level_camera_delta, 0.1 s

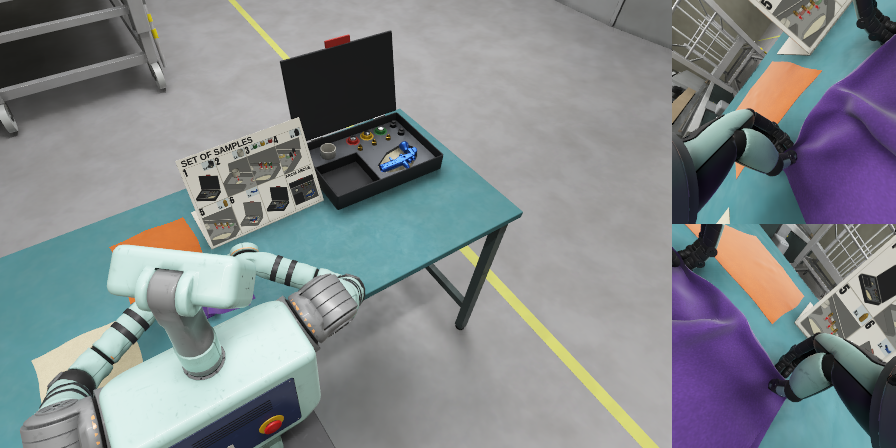R -308 1168 829, 0 100 0, -55 0 83, 11, tips 13 28 104, 18 51 105, 3 53 105. L -471 1169 745, -1 100 0, 42 0 -91, 1, tips 14 -34 102, 18 -47 104, 4 -49 104. Base. Camera 1180, 0 75 66, 100 0 0

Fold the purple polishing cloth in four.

R500502500500500500489t502515495i499490497m500495498 L500503500500500500499t500493498i499506498m500503499 B500500500
